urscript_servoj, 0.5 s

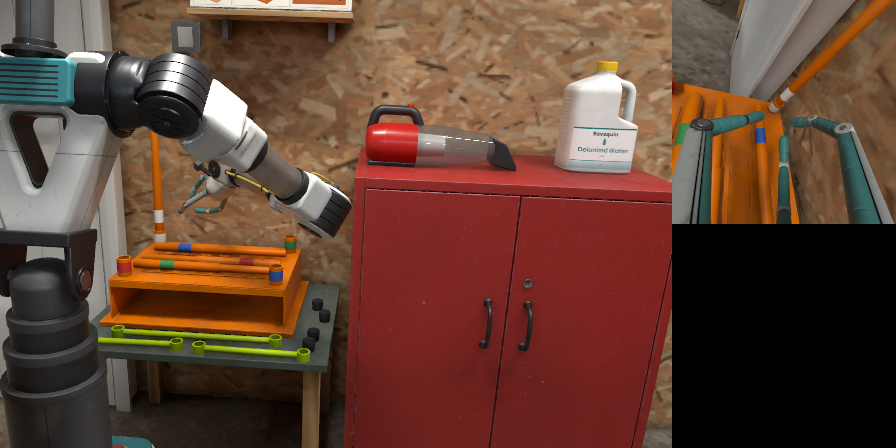R joints 51 39 -55 105 55 -40 77, 742 -10 734, 52 67 -53, 84 -51 18, 38, tips 0 -40 199, 16 9 199, -16 9 199. Torso joints 204. Base. Camera -821 -520 1154, 96 6 -28, 7 -100 3
servoj([0.8967, 0.6759, -0.9518, 1.8336, 0.9587, -0.7058, 1.3405])
rq_move(199)
set_thumb([0.000, -0.040, 0.199])
set_index([0.016, 0.009, 0.199])
set_middle([-0.016, 0.009, 0.199])
set_torso([0.204])
set_base([0.000, 0.000, 0.0000])

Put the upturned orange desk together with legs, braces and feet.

servoj([1.1566, 0.6753, -1.0772, 1.7833, 1.1799, -1.1245, 1.1911])
rq_move(200)
set_thumb([0.000, -0.041, 0.200])
set_index([0.016, 0.009, 0.200])
